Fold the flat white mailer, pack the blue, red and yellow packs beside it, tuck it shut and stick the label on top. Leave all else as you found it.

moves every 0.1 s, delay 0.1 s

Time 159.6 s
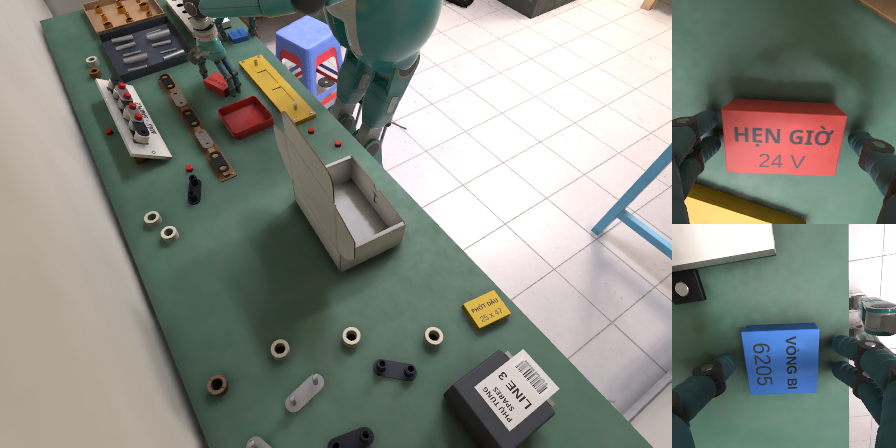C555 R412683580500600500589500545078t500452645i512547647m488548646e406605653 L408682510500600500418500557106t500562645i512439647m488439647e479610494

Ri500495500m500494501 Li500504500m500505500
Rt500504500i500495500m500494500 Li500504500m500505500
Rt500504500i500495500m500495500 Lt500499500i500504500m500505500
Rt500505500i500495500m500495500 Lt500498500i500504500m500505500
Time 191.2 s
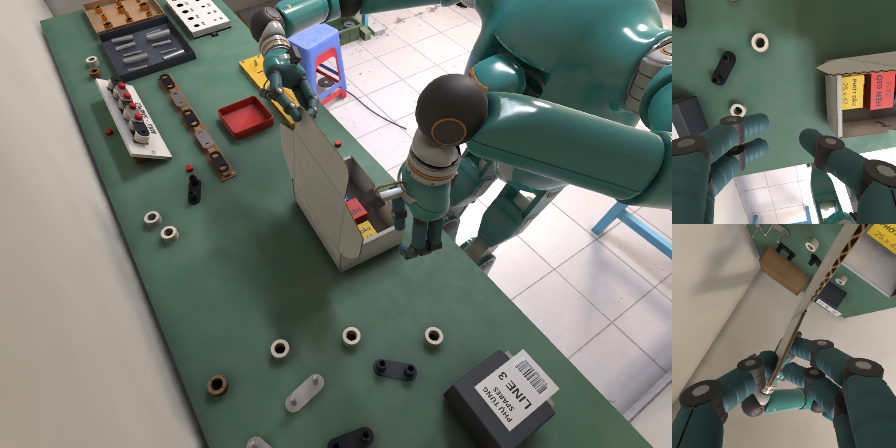C555 R480622399532519407565567536003t500487646i512511647m488504646e503626515 L521624334492600502480496598023t500520644i512480646m488481646e599582323

R506514503487500524500t500533480i500474487m500483490 L491501499501530512500m500497501
R505516503487500524500m500487492 L491501498501529512500i500497501
R503518502487500524500 L491502498501529512500
R501518501487500524500i500478488 L491502498502529512500
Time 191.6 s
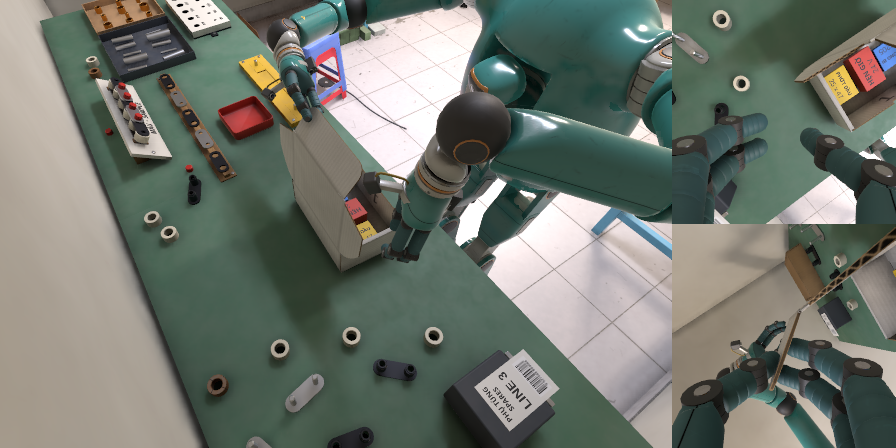C555 R483625400526510404536591519000t500490645i512508646m488500643e508637519 L517625334477597511525495597027t500523646i512478647m488478646e604586320

R501518501488499524500i500479489m500485492 L490502498502529512500
R500517501488500524500 L490502498501530513500
R499517500487500524500i500481490m500483491 L490502499501530513500
R497517499487500524500 L490505500501527511500
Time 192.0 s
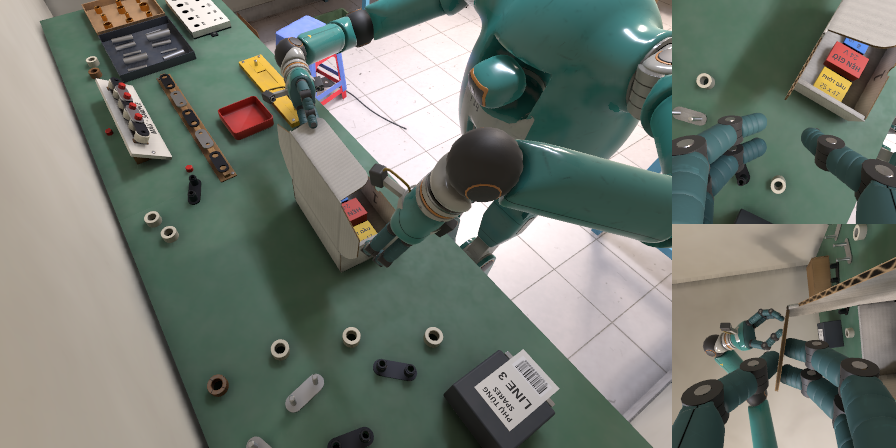C555 R484631401524500403500600500000t500490645i512506646m488502644e514649516 L513626333467591527565501576028t500523646i512478647m488478646e604592319

R496517498488500524500 L488512503501521508500
R495517498488500524500 L487519507501515506500
R494516498487500524500 L489519508500508504500
R493515497488500523500i500483491m500482489 L493516506
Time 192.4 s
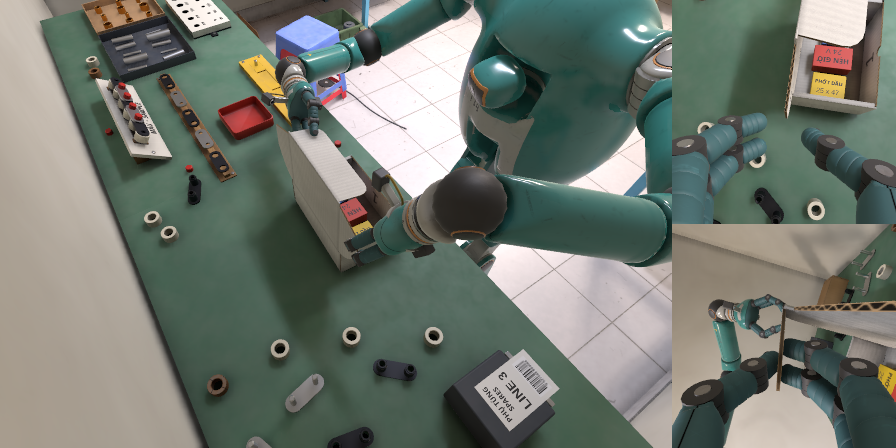C555 R483636400527489404464591480000t500490645i512505646m488502644e519658508 L508631336466586538583508555028t500523646i512478647m488478646e600598320

R494512498491500517500 L497509504
R496509499495500509500
R499503500502500496500
R503498502509500483500
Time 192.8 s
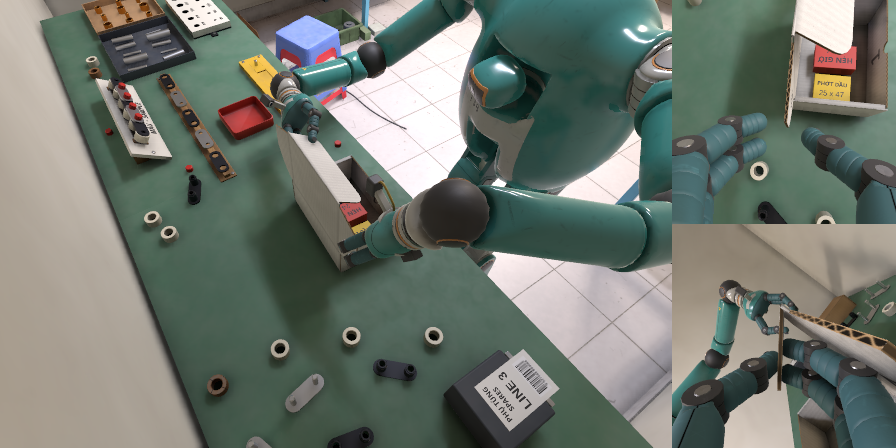C555 R482638399529484406446579470000t500490645i512505645m488503644e520660504 L507635337466586538584509554028t500523646i512478647m488478646e600599320

R505493503514500475500
R504490503516500472500i500484491m500480488
R503489502516500470500
R502488501516500470500
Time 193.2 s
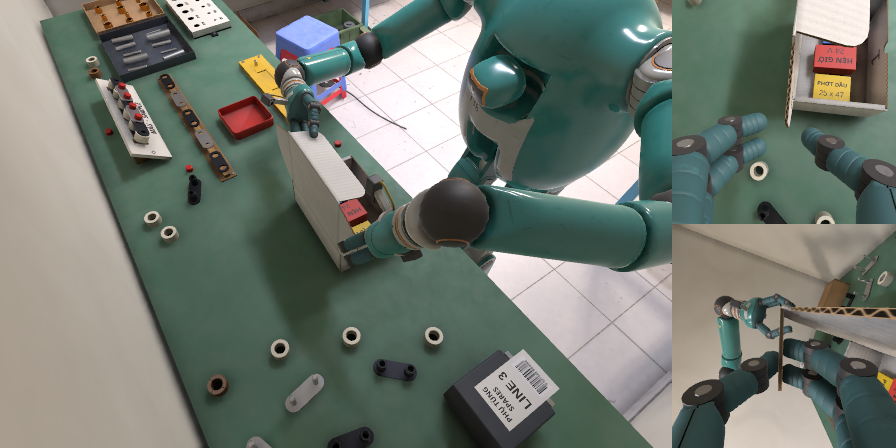C555 R484634400525494403477596488000t500490645i512505646m488503644e516653513 L507635337466586538584509554028t500523646i512478647m488478646e600599320

R500488501515500471500
R499490500513501475500
R499494500509501485500
hold
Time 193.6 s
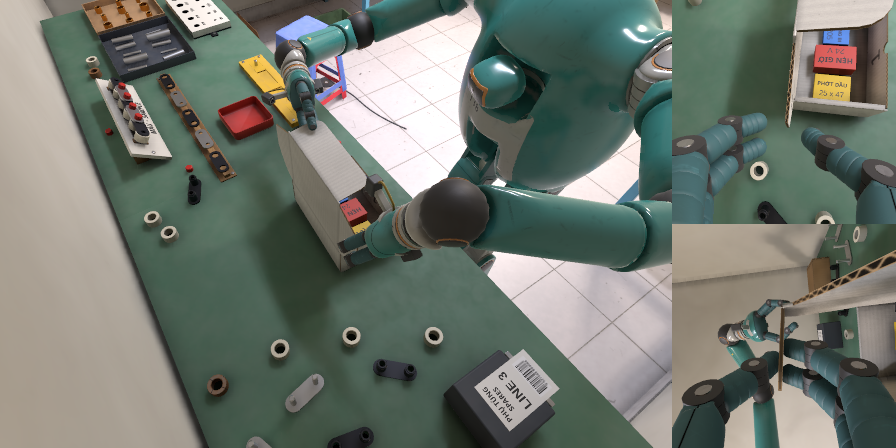C555 R484630400524504403515599508000t500491645i512506646m488503644e510643518 L507634337466586538584509554028t500523646i512478647m488478646e600599320

hold
hold
R499500500501500498500t500516492i500491496m500489495 L499500500
R499499500502500496500t500499500i500499500m500499500
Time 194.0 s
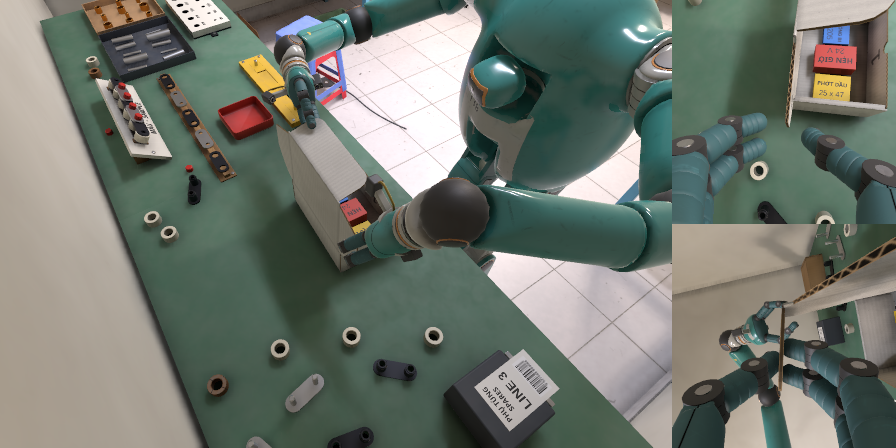C555 R484629400525505403517598510000t500490645i512506646m488503644e510643518 L507634337466586538584509554028t500523646i512478647m488478646e600599320

R499499500502500496500t500499500i500502500m500501500
R500499500502500496500t500498500i500503500m500503500
R500499501t500498499i500504500m500504500
R499499504t500493499i500509500m500510501
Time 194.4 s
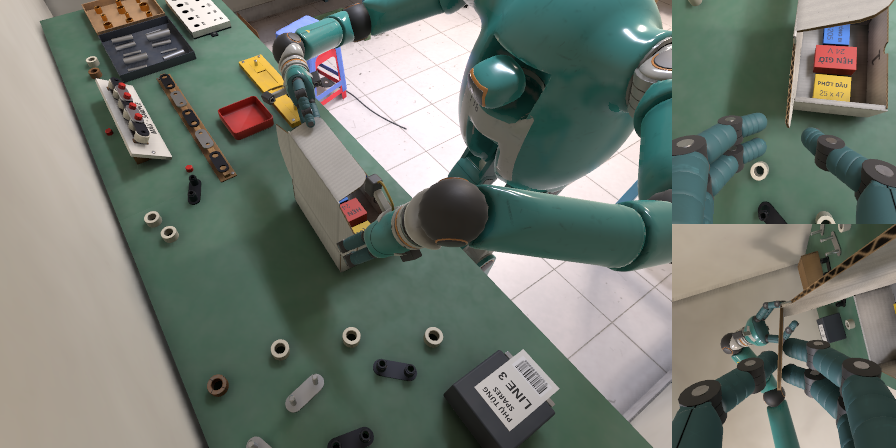C555 R484629401525507403523597513003t500487646i512509646m488506644e509641518 L507634337466586538584509554028t500523646i512478647m488478646e600599320

R497499510t500487499i500513500m500514501
R496499516t500490500m500513502
R493498527500499501500t500495500
R489497536500498503500m500505501
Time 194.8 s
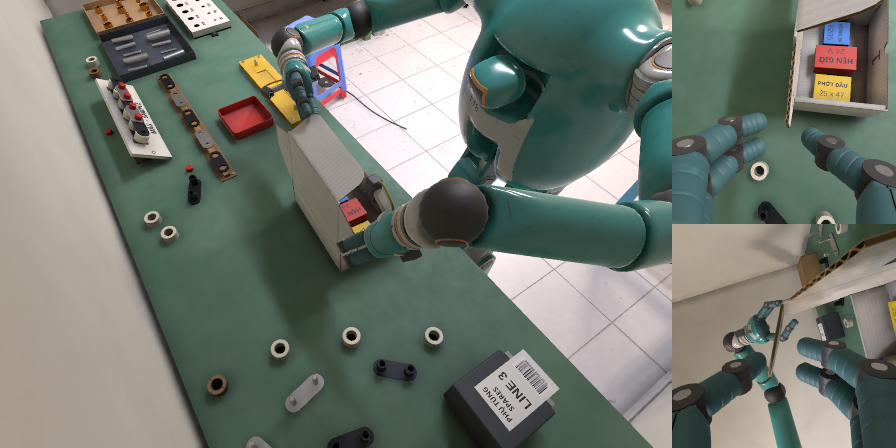C555 R482628408525507404522597513027t500476645i512520646m488519646e511640523 L507634337466586538584509554028t500523646i512478647m488478646e600599320

R486496534501495508500t500501500
R483495526502491514500
R482494516502487521500
R481493510502485525500
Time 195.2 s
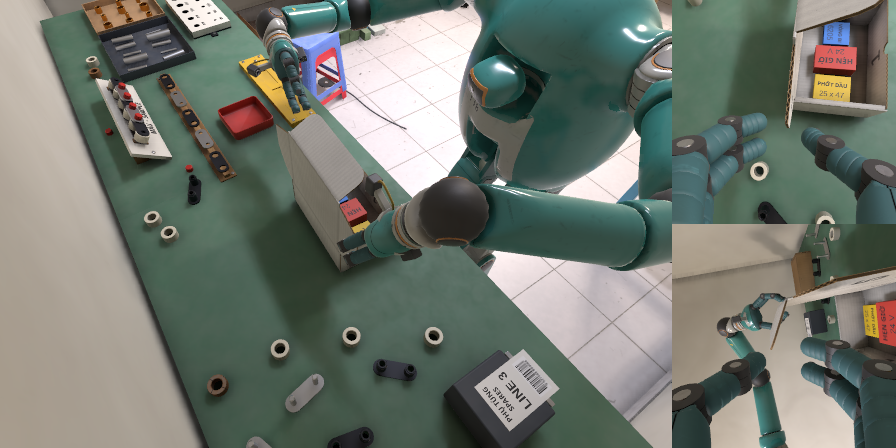C555 R475626420535515407500599515028t500477645i512521646m488522646e508635523 L507634337466586538584509554028t500523646i512478647m488478646e600599320

R481493507502484526500
R481493506502484527500
R482493506502484527500
R482492507503484527500
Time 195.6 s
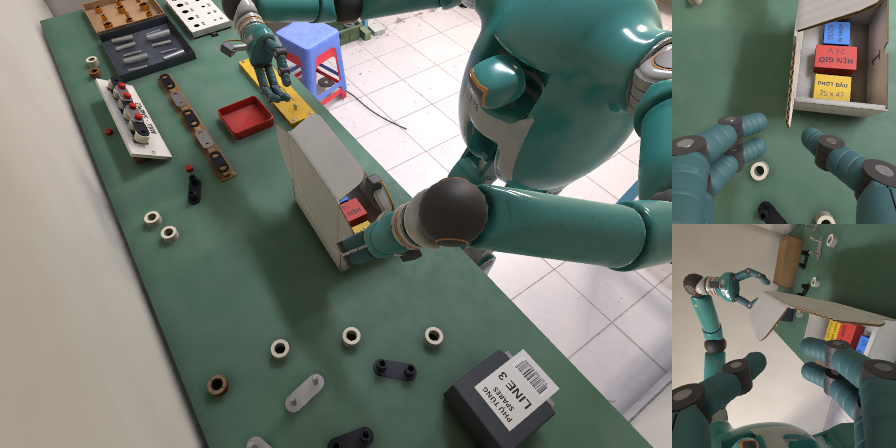C555 R467623423547533418457590512028t500477645i512521646m488522646e501623511 L507634337466586538584509554028t500523646i512478647m488478646e600599320

R482493507503484527500
R483493506502484527500
R486495504502484527500
R490498502503484527500
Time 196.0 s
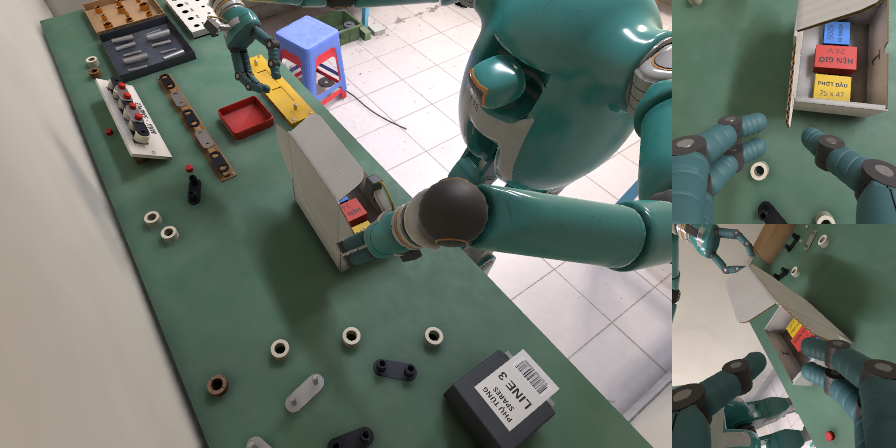C555 R460621426547555431424565499028t500477645i512521646m488522646e497608499 L507634337466586538584509554028t500523646i512478647m488478646e600599320

R496502498503484527500
R501504494502484527500
R504506493502484527500
R505507492502484527500
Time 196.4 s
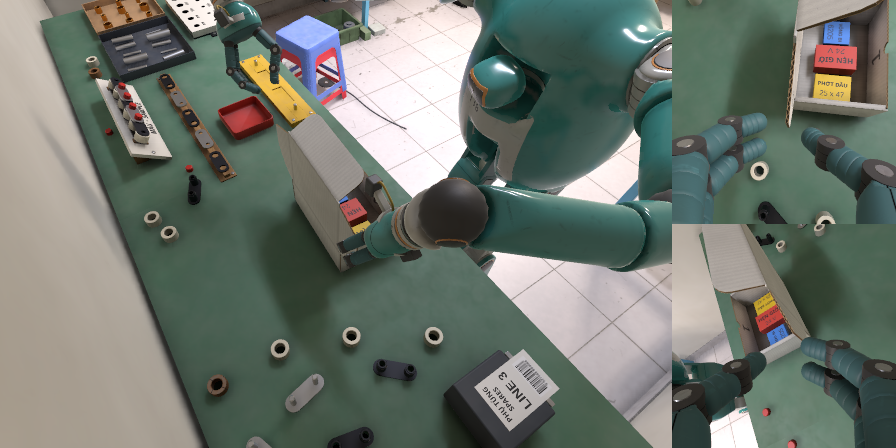C555 R459623424536574443407530480028t500477645i512521646m488522646e497604498 L507635337466586538584509554028t500523646i512478647m488478646e599599320

R506509491502485526500
R507511490501486524500
R507517488501488519500
R506521486501492513500
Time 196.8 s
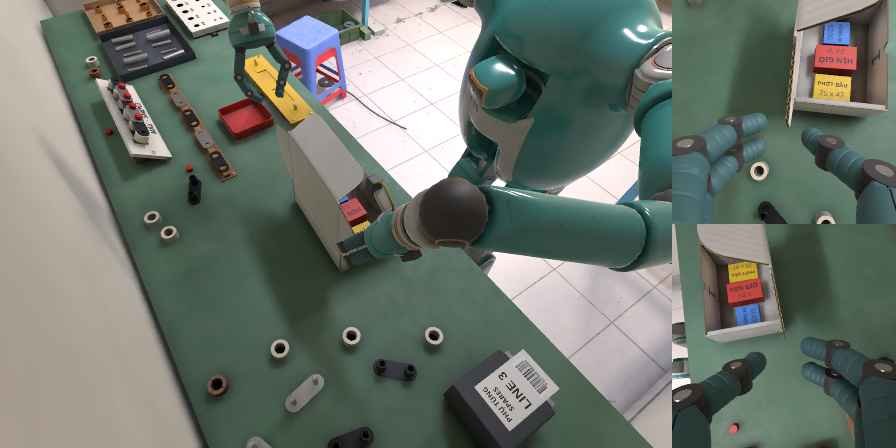C555 R462629420518585451408497460028t500477645i512521646m488522646e497607501 L507634337466586538584509554028t500523646i512478647m488478646e600599320

R505521488500496507500
R503516491
R501508495500500500500
hold
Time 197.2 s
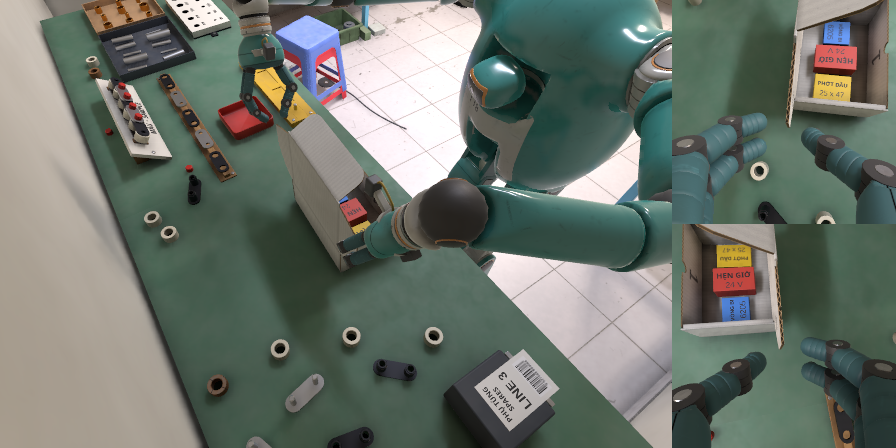C555 R463636416515586451410491457028t500477645i512521646m488522646e498610501 L507634337466586538584509554028t500523646i512478647m488478646e599599320

R500500500
hold
R500501500 L500501500
R501503498 L499504502
R502507496500500501500 L498508504
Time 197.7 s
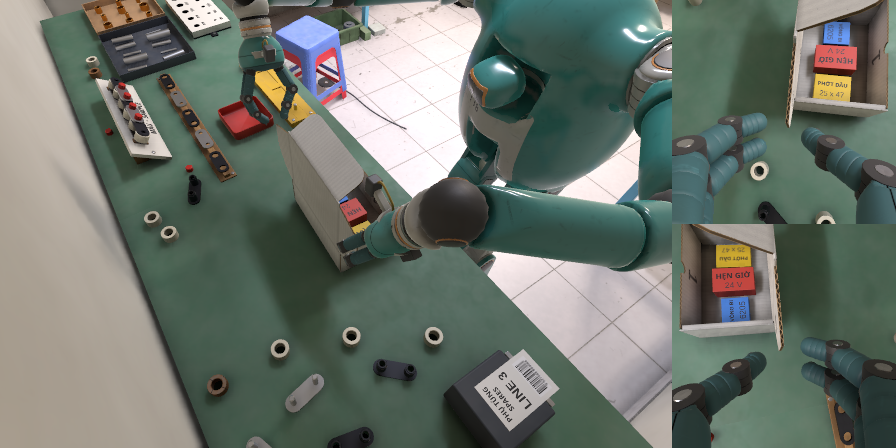C555 R463636416515586451410491457028t500477645i512521646m488522646e498611501 L507635337466586538584509554028t500523646i512478647m488478646e599599320

R504514493499500502500 L496514507499500501500
R505519491499500502500 L495518509498500503500
R505522489499500502500 L494521511498500503500
R505521489498499502500 L494521511499500503500
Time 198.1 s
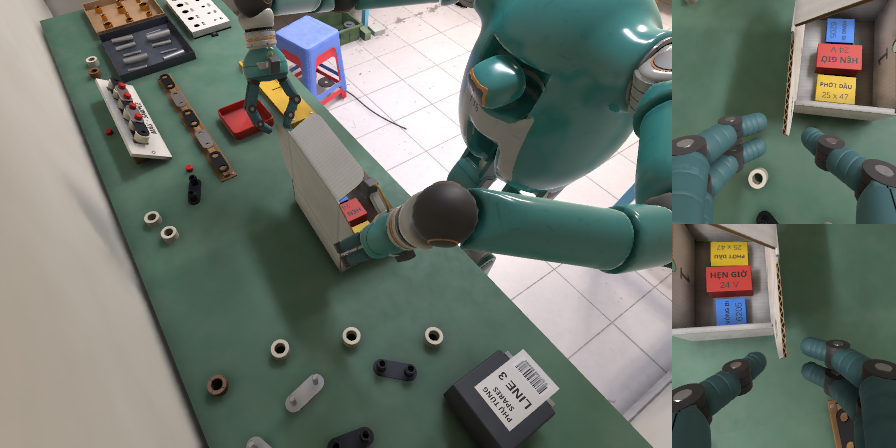C555 R465642413513586451410488457028t500477645i512521646m488522646e498615501 L505641340464586536583512554028t500523646i512478647m488478646e600603320

R504517492499499502500 L495516508
R502510495499500502500 L498510505
L499504502
L500502501
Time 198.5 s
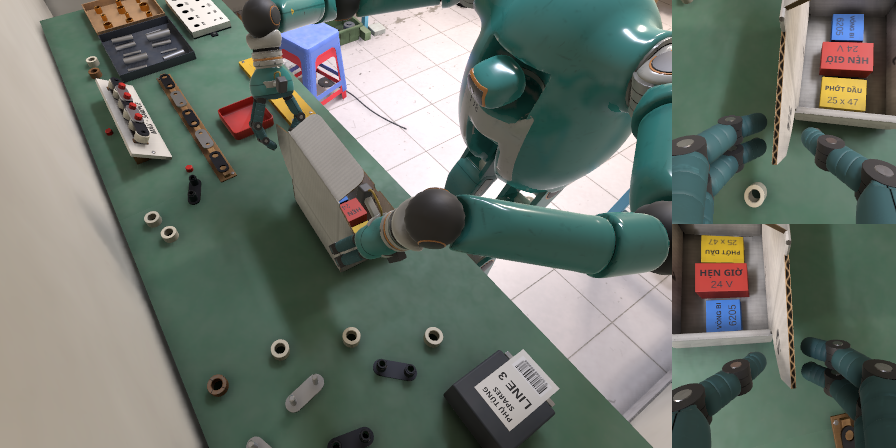C555 R466648410510585449411485457028t500477645i512521646m488522646e499618501 L503647343462585536583514554028t500523646i512478647m488478646e599605320

hold
R500500500
Rt500504500i500497500m500496500 Lt500495500i500504500m500504500
Ri500496500m500495500 Li500505500m500505500
Rt500504500 Lt500495500i500505500
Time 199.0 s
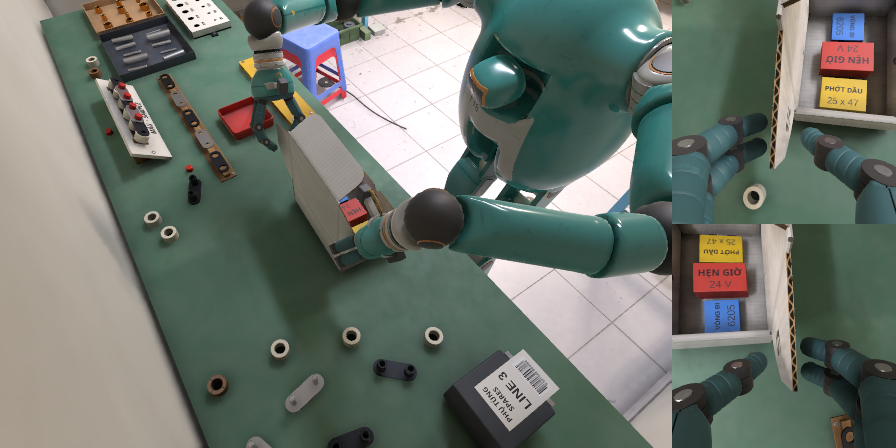C555 R466648410510585449411485457023t500479645i512520646m488519646e499618501 L503648343462585536583514554022t500520646i512481647m488481647e599605320

Rt500504500i500496500m500495500 Lt500495500i500505500m500505500
Rt500504500i500496500m500495500 Lt500495500i500505500m500505500
Rt500504500m500495500 Lt500495500i500505500m500505500
Rt500504500i500496500m500495500 Lt500495500i500505500m500505500
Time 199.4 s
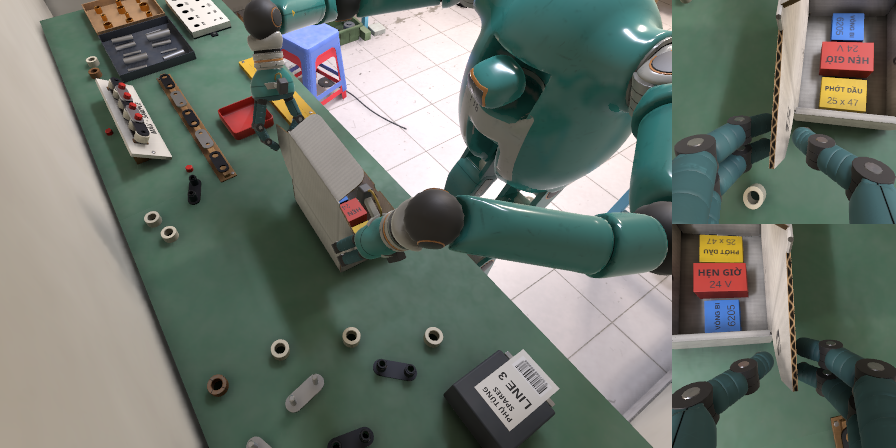C555 R466648410510585449411485457013t500484645i512515646m488514647e499618501 L503648343462585536583514554011t500514646i512486647m488486647e599605320

Rt500504500i500496500m500495500 Lt500495500i500505500m500505500
Rt500504500m500495500 Lt500495500i500505500m500505500
Rt500504500i500496500m500495500 Lt500495500i500505500m500505500
Rt500504500i500496500m500495500 Lt500495500i500506500m500505500
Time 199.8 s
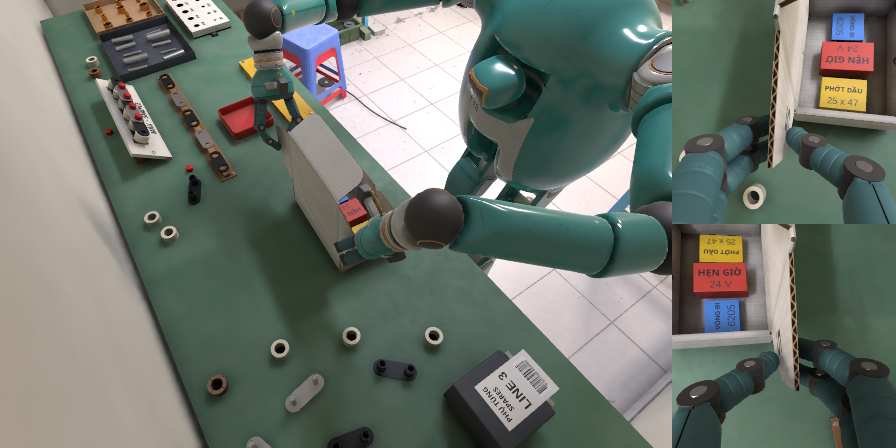C555 R466648410510585449411485457004t500489645i512511646m488508647e499618501 L503647343462585536583514554001t500509646i512491647m488491647e599605320

Rt500504500m500496500 Lt500497499i500503499m500502499
Rt500499500i500496500m500500499 Lt500491495i500507496m500506496
Rt500499500i500496500m500500499 Lt500485492i500511494m500511495
Lt500484491i500513493m500512494
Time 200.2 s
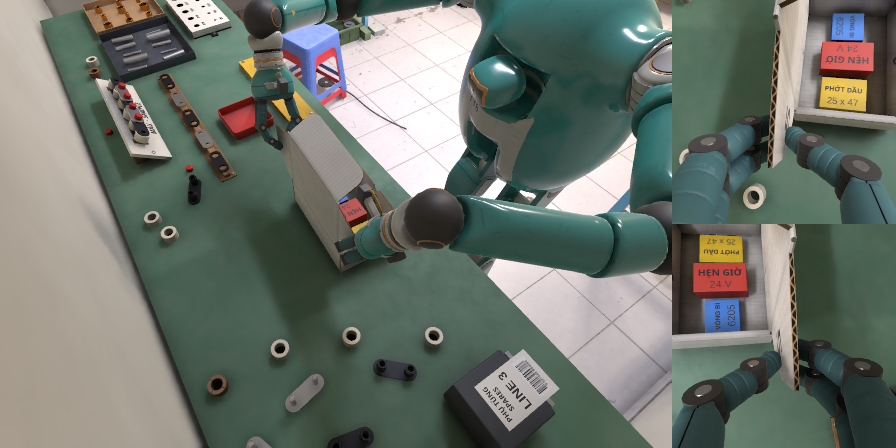C555 R466648410510585449411485457002t500489646i512508646m488507647e499618501 L503648344462585536583514554000t500507645i512492647m488492646e599606320

Rt500505498i500499499m500496499 Li500513494m500512495
Rt500511495i500495497m500492497
Rt500516492i500491495m500488495
Rt500516493i500489495m500488495
Rt500515493
R501500500500501499500 L500499500500499500500
R502500501500505498500m500488494 L502499501500495500500
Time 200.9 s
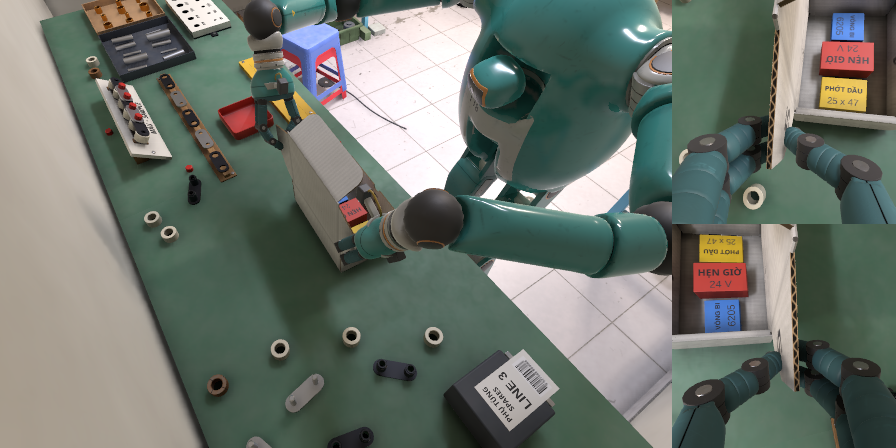C555 R466649410510585449411485457000t500492645i512507646m488506646e499618501 L503648343462585536583514554000t500507645i512492646m488492646e599605320

R505500502501510497500t500514493 L504499503502490498500e508494496
R508500503501516496500 L507500505504484497500e510493495
R510500503501520494500 L508500507505480496500
R511500502500521494500 L507500509505479496500
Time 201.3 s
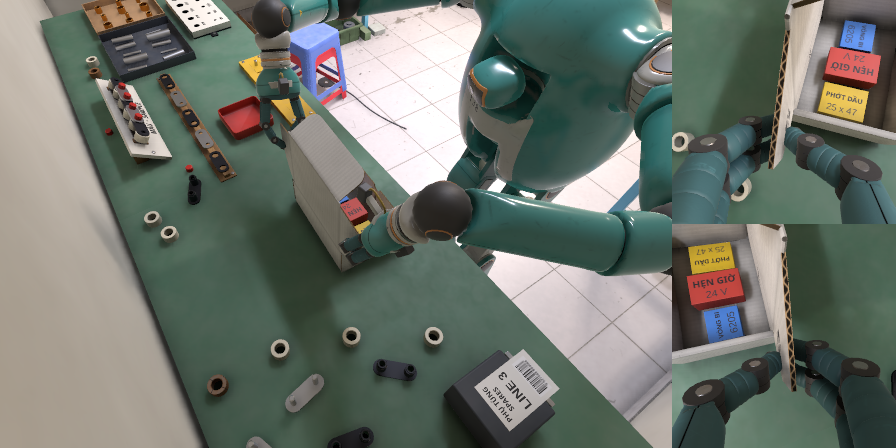C555 R469648411504586449403492478000t500492645i512506646m488507646e499619505 L506648345458586530569508572000t500507645i512493646m488491647e604603318

R511501501499521494500 L506500510506479497500i500511495m500514494
R512501499498521493500 L506499511506479498500
R513501498498521493500 L505500512507480498500
R512501496498521493500 L503500512507480498500
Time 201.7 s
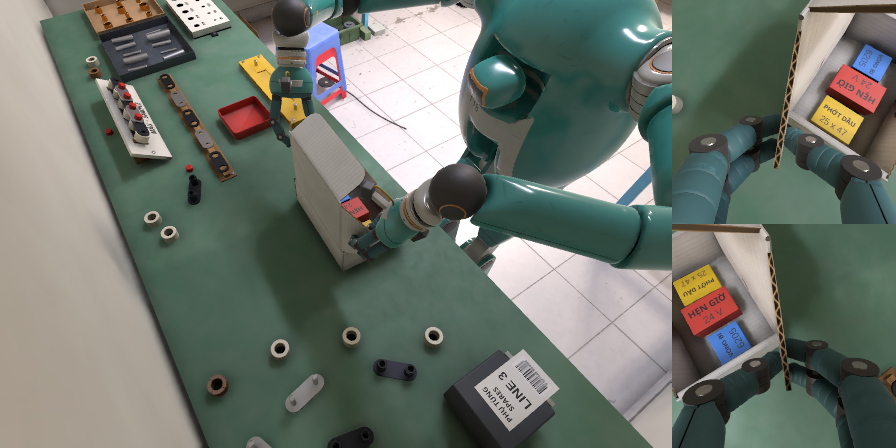C555 R473649412495585448400501510000t500492645i512506646m488507646e500620510 L508648348453585523543499590000t500507645i512493646m488491646e608601316

R512501495497521493500 L502500513508479499500
R511501494496521493500 L501500513508479499500
R511502494496520494500 L500501513507480500500
R510502493496520494500 L499501513507479500500
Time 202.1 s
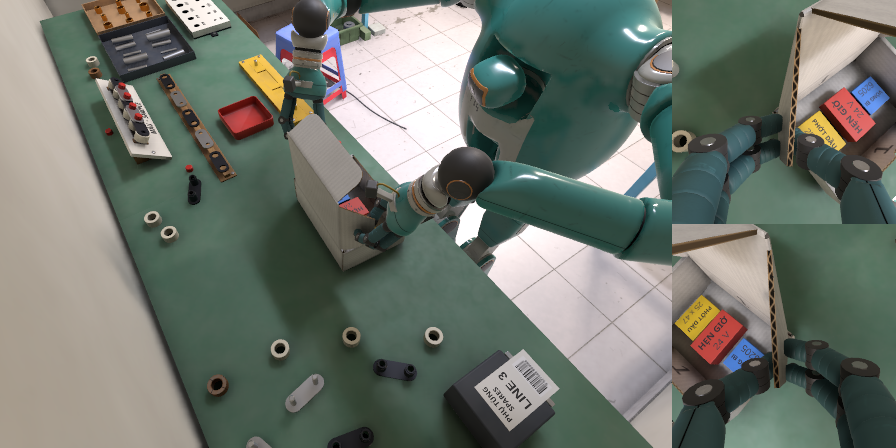C555 R478649410487584448409511540000t500491645i512506646m488506646e501621511 L509648353448584516513489599000t500507645i512492646m488492646e609600316

R509502492495521494500 L499501512508479501500
R509502491494521494500 L498501512508479502500e496499501
R509502491494521495500 L497501512507480502500i500512494m500511495
R507501490494521496500 L496501512507480502500
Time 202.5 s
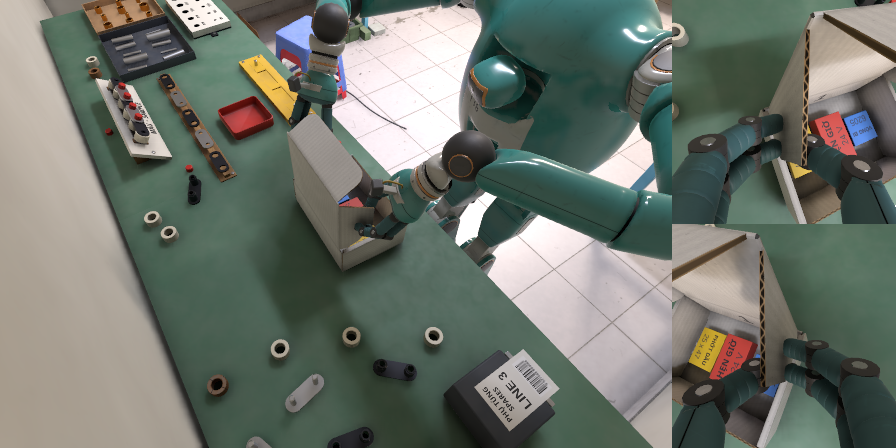C555 R482649407477582447427521565000t500491645i512506646m488506645e501624510 L509648357443582507482479596000t500508645i512493646m488493646e607600317

R506501490494521496500 L495500512507479503500
R506501489493521497500 L494500511507479504500
R505501491493519497500 L495501510506481504500
R506503496 L500502507
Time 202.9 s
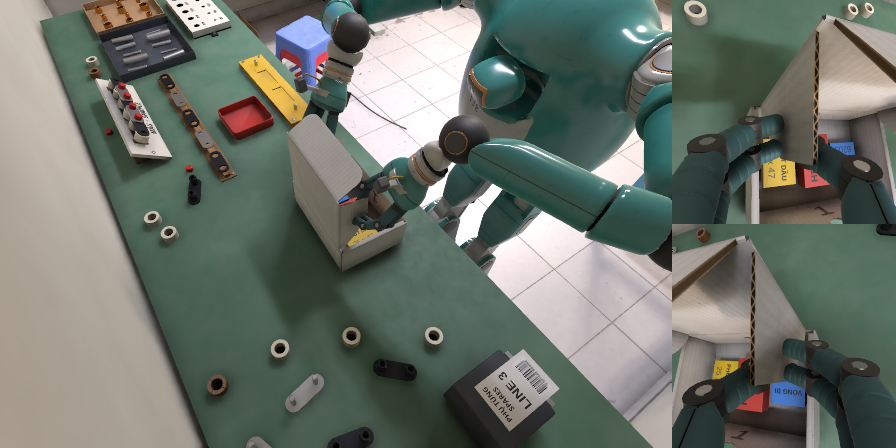C555 R484649404465579450452531582000t500490645i512506645m488506645e501628504 L507648361439579496455469584000t500508646i512493646m488493645e602602318

R506505502498499500500i500491496 L505505505501500502500
R506507504498497503500 L507507504499503504500
R507508504496498505500 L507508504498502506500
R508510503495499506500 L507509505497502507500i500510496m500511496
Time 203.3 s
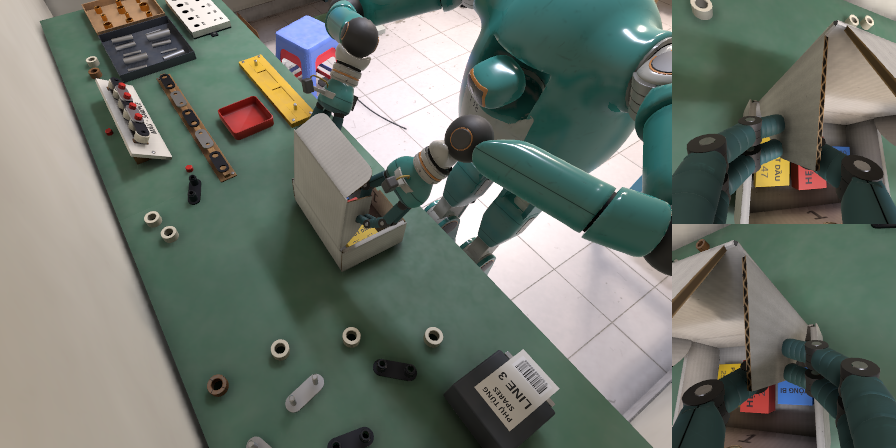C555 R486651405462575446450532581000t500490645i512506645m488506645e503631508 L509650363434575495457468584000t500508646i512493645m488493645e605605317

R507510503495499506500 L507510505497501507500
R507511503496499506500 L506511504497501507500
R506511502496499506500i500493497m500488495 L505511504497501506500
R506512502496499506500 L505512504497501506500
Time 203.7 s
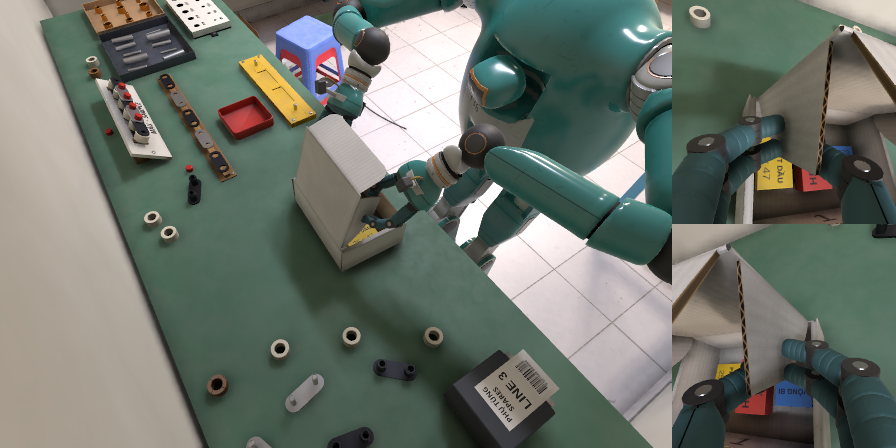C555 R489654407455567441447533578000t500490645i512505645m488506646e505636513 L512653364426567492461467586000t500508646i512493645m488492646e608610316

R506512502496498506500 L504513504497501507500e506513500
R505513502496498506500 L504513503497501507500
R504512501496499505500 L503512503498501506500
R503509500498499503500 L502510502499501503500t500483491i500509497
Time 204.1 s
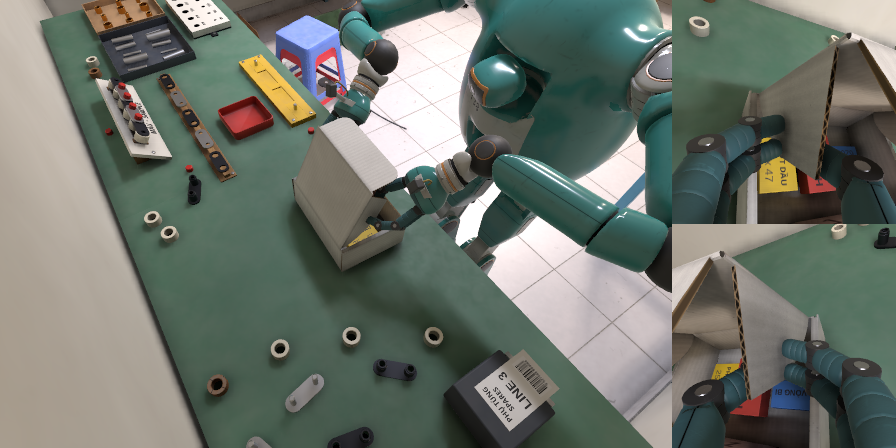C555 R491658408449558436443533575000t500490645i512506644m488506646e509641518 L514657365419558489465467588000t500509646i512494645m488492646e611615316

R501505499
Rt500516492i500494499
hold
Rt500512494i500495499m500490496
Rt500504498i500498499m500496498
Rt500499500i500501500m500501500 Li500508498m500512495
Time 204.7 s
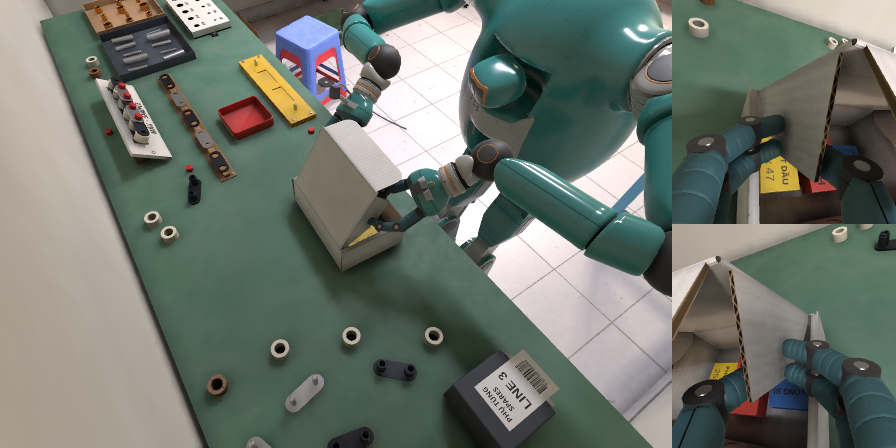C555 R491658408449557436442533575000t500490646i512506644m488507646e510642518 L515657365419557489465467588000t500508646i512494645m488492646e611616316

Rt500498500i500502500m500502500
Rt500497500i500503500m500503500
Rt500496500i500504500m500504500
Rt500492500i500511501m500511500 L498503500
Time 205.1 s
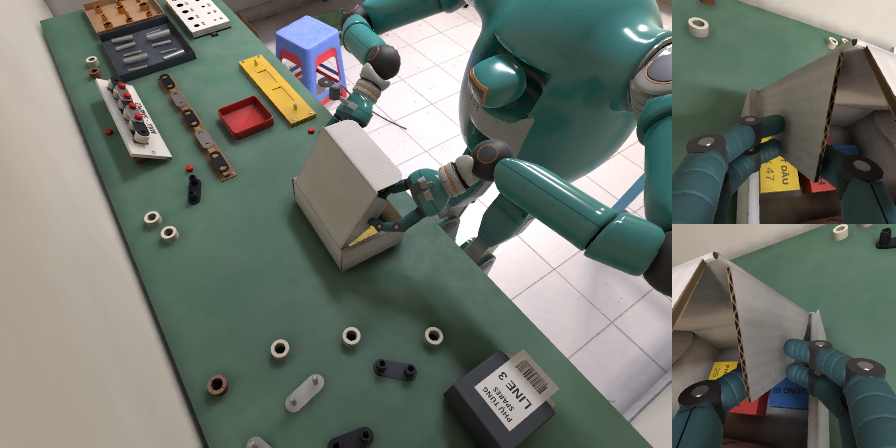C555 R491659408449557436442533575006t500486646i512509644m488510646e510642518 L515657365419557489465467588000t500508646i512493645m488492646e611616316

Ri500514502m500512500
Ri500511502m500512500
Ri500503501
Rm500504500
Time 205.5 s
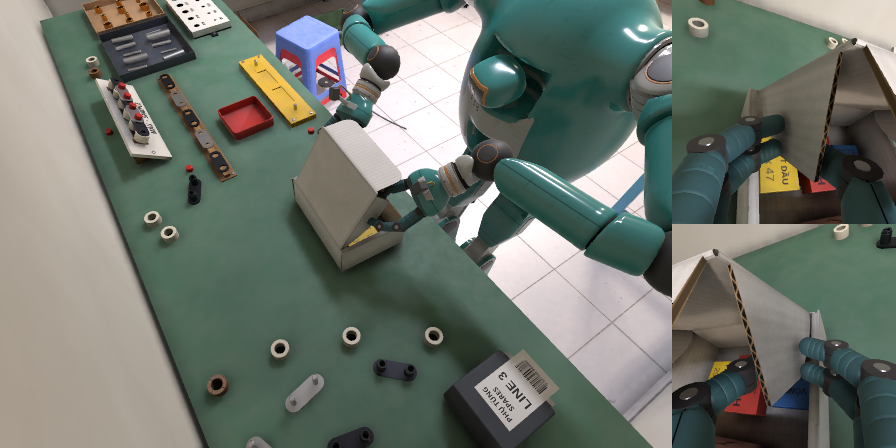C555 R491659408449558436442532575025t500480646i512521646m488523646e510642518 L515657365419557489465467588000t500508646i512493645m488492646e611616316

Ri500498500m500501500
R500500501m500499500
R507500506502500497500m500497500
R515499513504500494500m500496500
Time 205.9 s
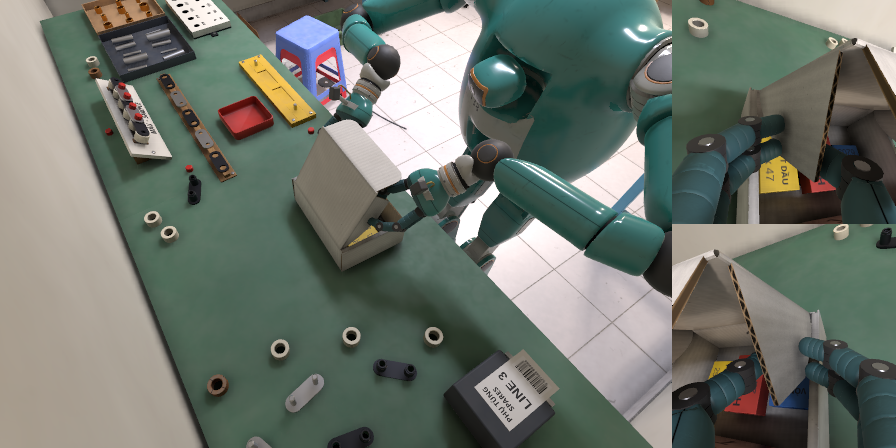C555 R493659409450559436443533575025t500480646i512520646m488525647e510641519 L515657365419557489465467588000t500508646i512493645m488492646e611616316

R518498516504500493500m500495500
R516497519504500492500 Lt500482490i500507498m500513494
R505492532507500488500
R495486543509500485500
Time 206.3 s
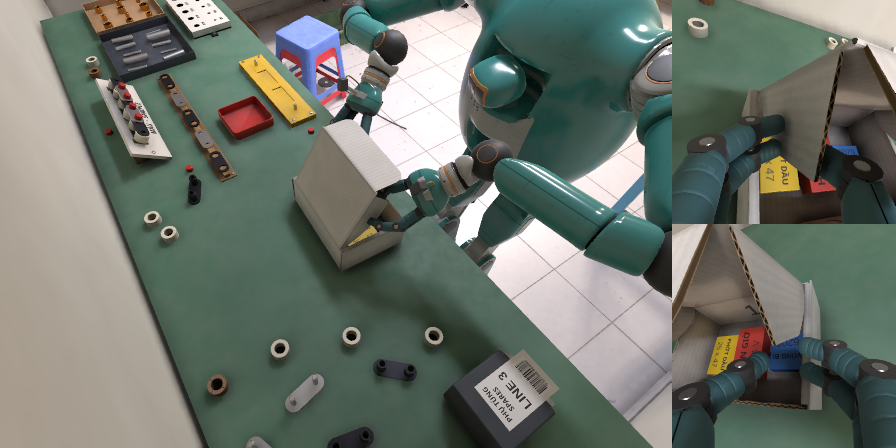C555 R499657419459570441447534578023t500480646i512520646m488520646e509636525 L515657365419557489465467588000t500508646i512493645m488492646e611616316

R494489531506500490500m500499500
R498496511
R499500500501500499500
hold
